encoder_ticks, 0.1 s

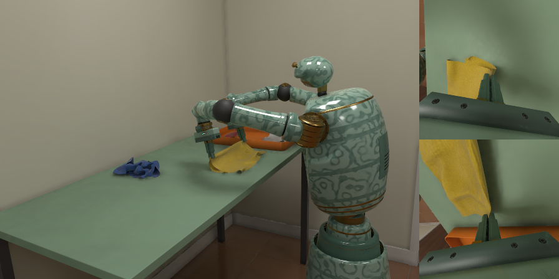R joints 119 19 -109 70 154 -118 -4, 570 -142 65, -25 -10 -96, 97 0 -25, 2. L joints 122 23 -114 73 155 -114 -8, 570 177 66, -25 8 -97, 97 1 -25, 2. Torso joints 204. Base. Camera -299 1547 548, 52 -82 -24, -85 -53 -5
3401,2259,813,2841,3801,704,2008,2,3437,2311,756,2876,3808,749,1956,2,204,0,0,2048

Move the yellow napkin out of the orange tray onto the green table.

3337,2178,822,2638,3825,631,1942,4,3373,2233,756,2684,3842,686,1891,0,204,0,0,2048
